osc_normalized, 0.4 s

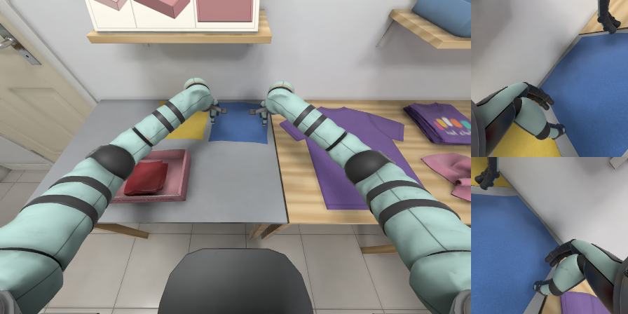R 673 -115 809, -1 0 -100, 100 2 -1, 40, tips 13 13 105, 18 65 106, 3 66 105. L 681 88 811, -1 0 -100, -99 13 1, 40, tips 13 -13 104, 18 -66 106, 3 -65 105. Base. Head 0 45. Camera 182 0 1281, 54 0 -84, 0 -100 0

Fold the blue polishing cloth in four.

[0.161, -0.039, -0.124, 0.005, 0.001, -0.110, 0.01, 0.000, 0.000, 0.000, 0.000, 0.000, 0.000, 0.000, 0.000, 0.000, 0.172, -0.060, -0.129, 0.000, -0.009, 0.095, 0.01, 0.000, 0.000, 0.000, 0.000, 0.000, 0.000, 0.000, 0.000, 0.000, 0.000, 0.000, 0.000, 0.000, 0.000]
